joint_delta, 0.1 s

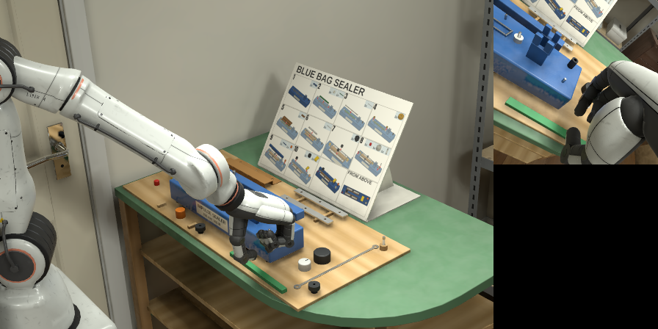R joints 33 -5 133 40 29 -77, 498 -178 61, 2 0 -100, 100 -3 2, 10, tips 24 44 155, 25 89 157, 9 62 105, -14 57 94, -30 55 85. Torso joints 457. Base. Camera -321 -1293 960, 52 73 -44, 80 -60 -5

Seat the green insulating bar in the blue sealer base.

R502514503532492464499t500500500i500500500m500500500r499500500l501500500 B500500500
